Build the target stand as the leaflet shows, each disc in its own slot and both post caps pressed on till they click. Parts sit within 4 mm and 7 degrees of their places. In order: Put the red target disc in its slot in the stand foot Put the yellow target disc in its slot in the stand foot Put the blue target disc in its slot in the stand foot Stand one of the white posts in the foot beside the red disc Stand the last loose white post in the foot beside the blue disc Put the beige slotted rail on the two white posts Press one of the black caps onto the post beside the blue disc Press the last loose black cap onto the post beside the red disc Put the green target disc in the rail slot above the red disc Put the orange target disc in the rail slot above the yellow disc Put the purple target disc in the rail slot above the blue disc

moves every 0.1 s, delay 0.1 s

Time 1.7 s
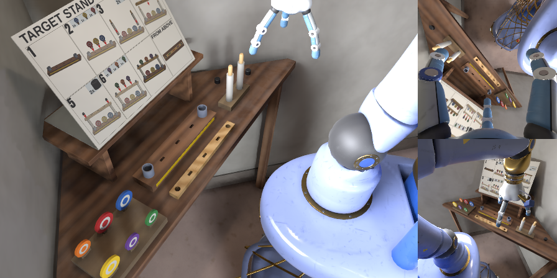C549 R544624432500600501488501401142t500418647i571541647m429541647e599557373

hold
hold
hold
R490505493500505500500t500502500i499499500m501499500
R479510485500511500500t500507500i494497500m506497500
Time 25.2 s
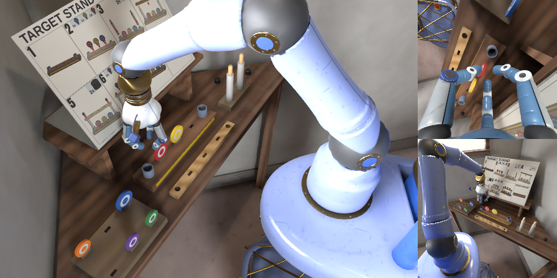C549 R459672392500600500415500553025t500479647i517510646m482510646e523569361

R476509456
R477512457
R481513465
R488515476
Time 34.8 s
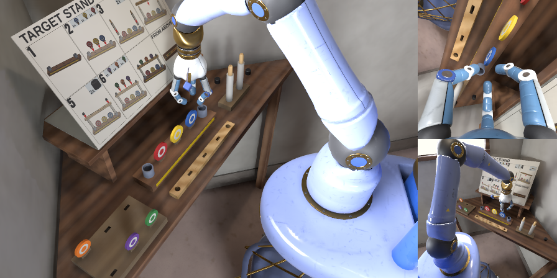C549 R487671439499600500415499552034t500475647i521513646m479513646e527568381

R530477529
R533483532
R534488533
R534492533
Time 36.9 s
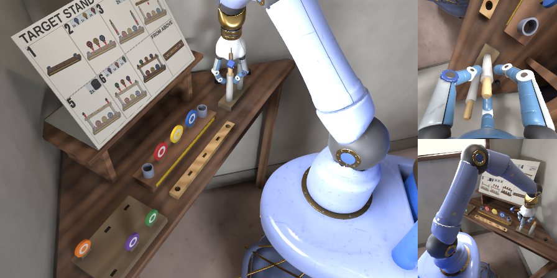C549 R514680468500600500415500552026t500480647i519511646m482511646e531574401

Rt500505500i497498500m504498500
Rt500501500i496498500m502499500
Rt500506497i493496497m508495496
Rt500517490i479488487m521487486
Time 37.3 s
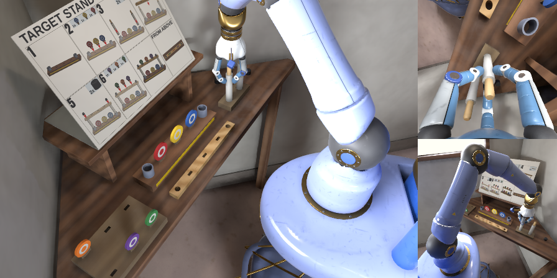C549 R514679467500600500415500552019t500484647i516510647m485509647e531574401

Rt500527482i468482475m533481473
R500498500t500529481i466480472m534481471
R500492500t500527482
R500484500m533481472
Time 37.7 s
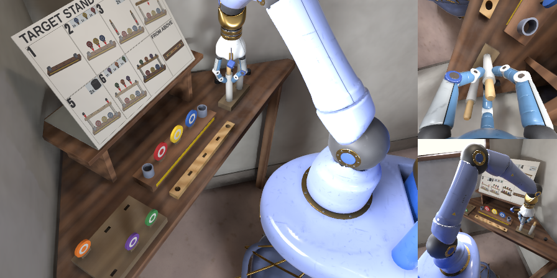C549 R514679467500600500415500552015t500487645i515509646m487508645e531573401

R500476500
R498470497e504491488
R492464489
R484462479
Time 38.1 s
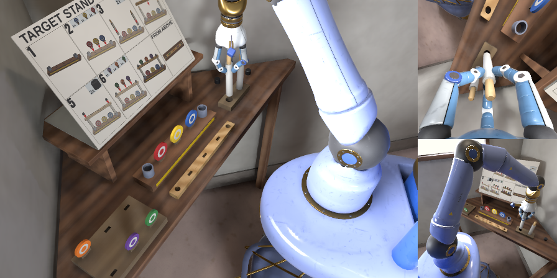C549 R513667466500600500415500552015t500487645i515509646m487508645e533570397

R477468470
R472478464
R469487460
R468492459
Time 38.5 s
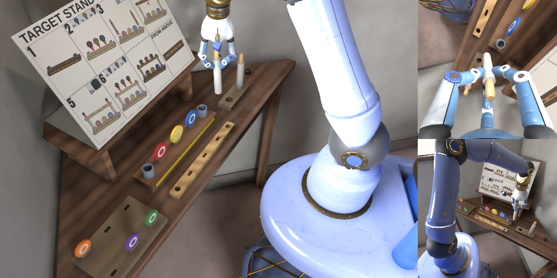C549 R504656454500600501415499552015t500487645i515509646m487508645e537564386

R468494459
R467493459
R468494459
R468494459
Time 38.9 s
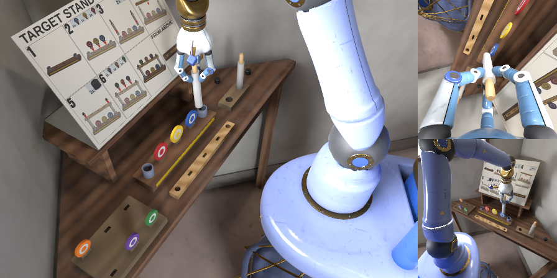C549 R489652434500600501415500552015t500487645i515509646m487507645e538561376

R468494458
R468494459t500526483i468479472m533482472
R468494459
R468495458
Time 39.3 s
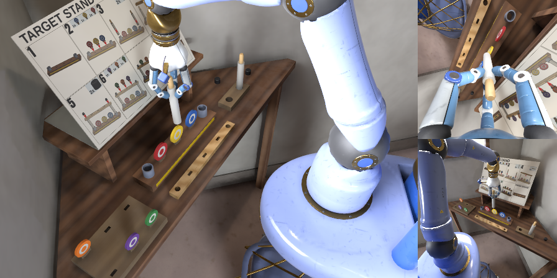C549 R475649415500600500415500552015t500487645i515509646m487508645e537561370

R468499458500500500500
R469506460e483509484
R473520466
R479531474
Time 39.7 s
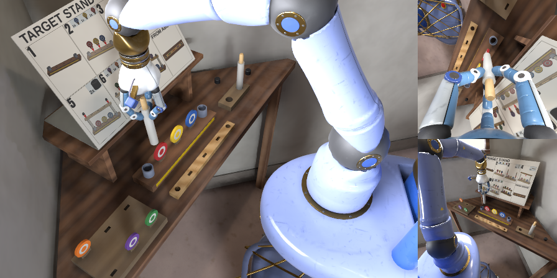C549 R463650398501600500415500552015t500486645i515509645m487508645e532563363

R489532486
R497527495
R500515500
hold
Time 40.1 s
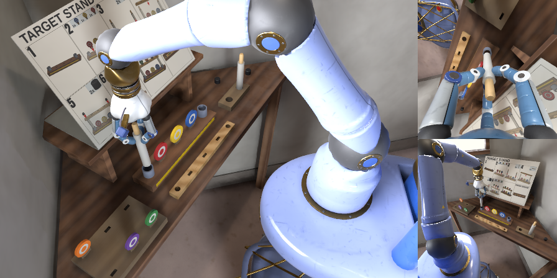C549 R457664391501600500415500552015t500486645i515509645m487508645e525568360

hold
hold
R501500500
R501500500500500501500
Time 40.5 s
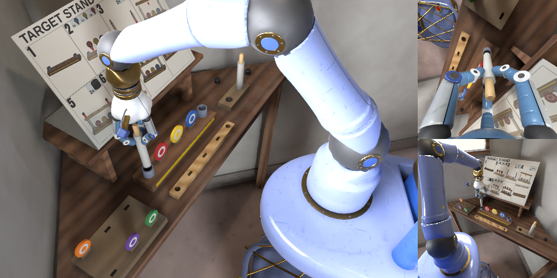C549 R457664391500600500415500552015t500486645i515509645m487508645e524568361

R502500500499500502500
R503501499499500502500
R502501499500500502500
R501502500500500502500
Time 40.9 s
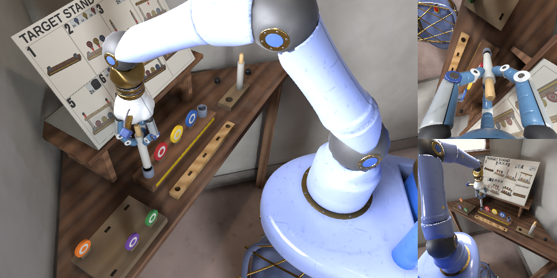C549 R457664391497600499415498552015t500486645i515509645m487508645e526567361

R501504500i467479471m533483473
R500505500
R500505500
R500504500
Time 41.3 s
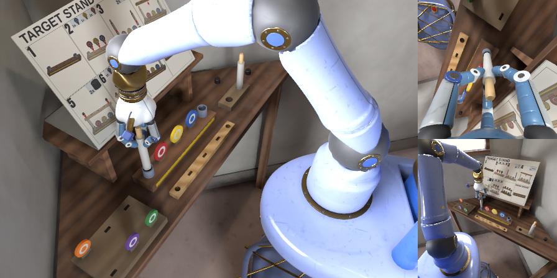C549 R458666390496600499415497552015t500486645i515509645m487508645e526567361

R500504500
R500505500
R500505500
R500505500
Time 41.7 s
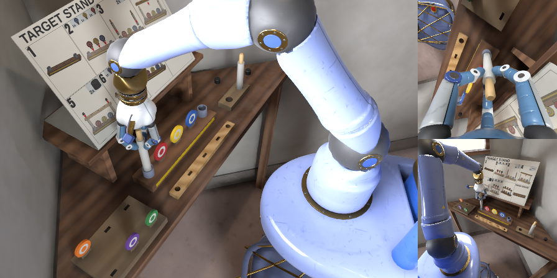C549 R458669390496600499415497552015t500486645i515509645m487508645e525567361

R500505500
R501505501
R501505501
R500504500
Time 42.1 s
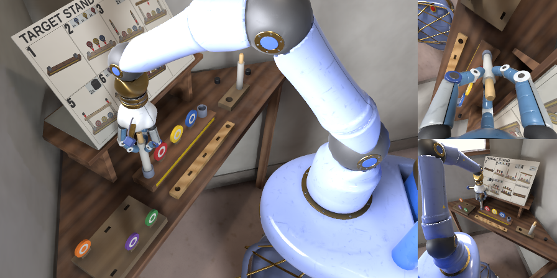C549 R458671391496600499415497552015t500486645i515509645m487508645e524568361

R499504500
R500505500
R500504500
R500502500
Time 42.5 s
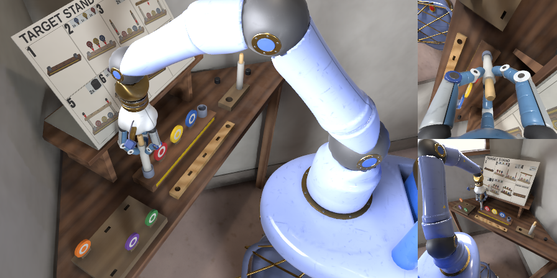C549 R458673391496600499415497552015t500486645i515509645m487508645e523569361

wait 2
Rt500520489i473483480m526486482
Rt500507497i490493495m510495495
Rt500499500i500500501m499500500
Rt500499500i501501500m499501500
Rt500499500i501501500m499501500
Rt500498499i501501499m499501499
Rt500494500i504502500m495503500
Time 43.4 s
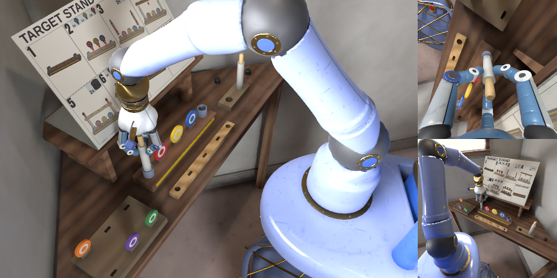C549 R458673391496600499415497552020t500484646i517510646m485509646e523569361

Rt500491500i506503500m493504500
Rt500493501m495503501
Ri502501501m497501501
hold
